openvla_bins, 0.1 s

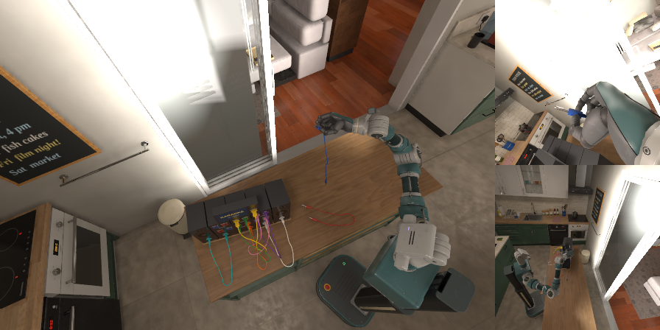R 289 -147 930, -88 45 12, -34 -79 51, 2, tips 19 34 107, 19 57 109, 6 45 63, -10 43 56, -22 42 51. Base. Camera 2213, -14 -52 -84

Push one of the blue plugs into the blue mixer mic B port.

127 119 111 126 125 133 0 128 128 128 128 128 128 128 128 128 128 128 128 128 128 128 128 128 128
